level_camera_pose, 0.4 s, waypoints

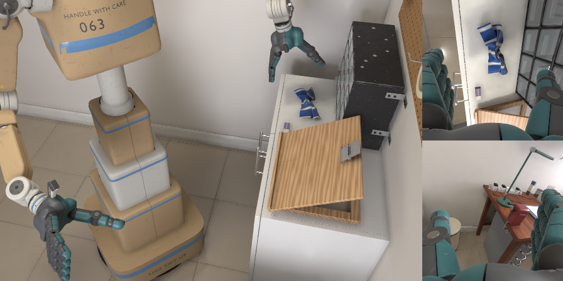R -328 947 560, 82 9 -57, -52 -29 -80, 156, tips 0 -96 181, 43 93 184, 14 93 184, -14 93 184, -43 93 184. L 315 927 1317, 35 94 2, 92 -34 -18, 156, tips 0 96 180, 43 -93 184, 14 -93 184, -14 -93 184, -43 -93 184. Camera 1920, -1 71 70, 100 1 0
R418737390582509443448471420156t500500500i500500500m500500500r500500500l500500500 L579732579535594502592466482156t500500500i500500500m500500500r500500500l500500500

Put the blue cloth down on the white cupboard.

done
